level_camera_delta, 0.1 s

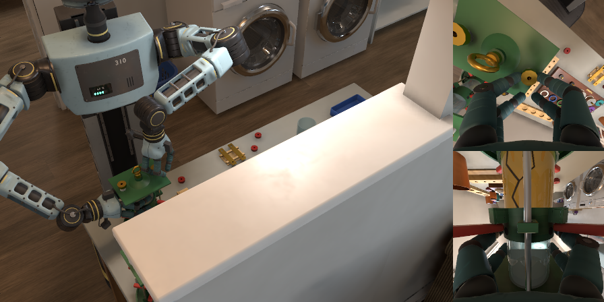R -280 1188 989, 81 21 55, -56 0 83, 68, tips 19 -42 131, 19 43 131, -19 38 131, -19 -38 131. L -215 1100 1014, 0 100 0, 40 0 92, 21, tips 18 19 131, 19 -18 130, -19 -12 129, -19 13 129. Base. Camera 1343, -1 71 70, 100 2 0

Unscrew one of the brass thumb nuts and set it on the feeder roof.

R500500500500500500486t500533493i502450482m502453482r502546483 L502499510500435500485t500492498i500511497m500507498r500494498 B500500500
